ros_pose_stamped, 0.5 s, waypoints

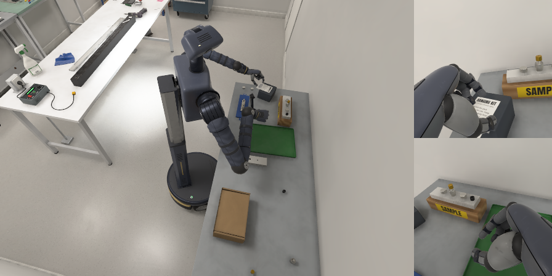R 456 -57 1042, 24 60 -77, 93 -37 0, 9, tips 15 30 124, 15 64 125, 6 44 74, -10 40 66, -21 39 60. L 597 271 1002, 37 -47 -80, -90 3 -43, 21, tips 15 -21 124, 15 -72 125, 6 -44 75, -10 -40 66, -21 -39 59. Base. Camera -146 -924 2126, 16 57 -81, 97 -26 1
right_pose: {position: {x: 0.4561, y: -0.0569, z: 1.0417}, orientation: {x: -0.777, y: -0.528, z: -0.283, w: 0.193}}
right_gripper: {position: 0.0087}
right_thumb: {thumb_x: 0.0151, thumb_y: 0.0301, thumb_z: 0.1243}
right_index: {index_x: 0.0151, index_y: 0.0638, index_z: 0.1254}
right_middle: {middle_x: 0.0064, middle_y: 0.0439, middle_z: 0.0739}
right_ring: {ring_x: -0.0099, ring_y: 0.0401, ring_z: 0.0658}
right_little: {little_x: -0.0215, little_y: 0.0392, little_z: 0.0597}
left_pose: {position: {x: 0.5969, y: 0.2708, z: 1.0019}, orientation: {x: 0.620, y: -0.718, z: 0.315, w: 0.017}}
left_gripper: {position: 0.0214}
left_thumb: {thumb_x: 0.0148, thumb_y: -0.0215, thumb_z: 0.1244}
left_index: {index_x: 0.0152, index_y: -0.0720, index_z: 0.1252}
left_middle: {middle_x: 0.0058, middle_y: -0.0437, middle_z: 0.0746}
left_ring: {ring_x: -0.0096, ring_y: -0.0401, ring_z: 0.0657}
left_little: {little_x: -0.0212, little_y: -0.0389, little_z: 0.0592}
base: {forward: 0.0000, left: 0.0000, turn_left: 0.000}

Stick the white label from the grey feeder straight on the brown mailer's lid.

right_gripper: {position: 0.0089}
right_thumb: {thumb_x: 0.0151, thumb_y: 0.0298, thumb_z: 0.1242}
right_index: {index_x: 0.0155, index_y: 0.0642, index_z: 0.1253}
right_middle: {middle_x: 0.0064, middle_y: 0.0438, middle_z: 0.0740}
right_ring: {ring_x: -0.0099, ring_y: 0.0408, ring_z: 0.0653}
right_little: {little_x: -0.0213, little_y: 0.0392, little_z: 0.0600}
left_pose: {position: {x: 0.5878, y: 0.3555, z: 0.9630}, orientation: {x: 0.429, y: -0.826, z: 0.351, w: -0.100}}
left_gripper: {position: 0.0211}
left_thumb: {thumb_x: 0.0150, thumb_y: -0.0216, thumb_z: 0.1244}
left_index: {index_x: 0.0145, index_y: -0.0719, index_z: 0.1252}
left_middle: {middle_x: 0.0062, middle_y: -0.0431, middle_z: 0.0742}
left_ring: {ring_x: -0.0096, ring_y: -0.0400, ring_z: 0.0657}
left_little: {little_x: -0.0209, little_y: -0.0389, little_z: 0.0593}
